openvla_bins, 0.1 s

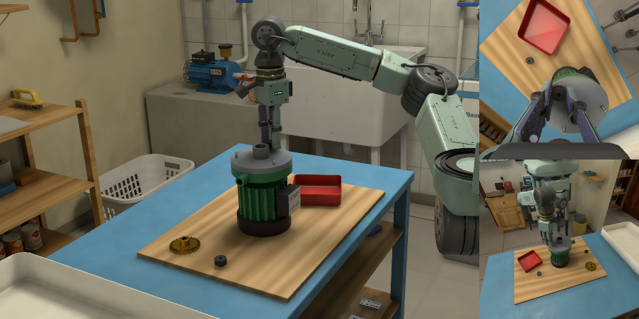R 77 -47 1387, 6 93 37, 36 32 -88, 24. Base. Camera 676, -6 -93 -37

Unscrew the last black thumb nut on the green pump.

129 128 128 125 86 111 40 128 128 128
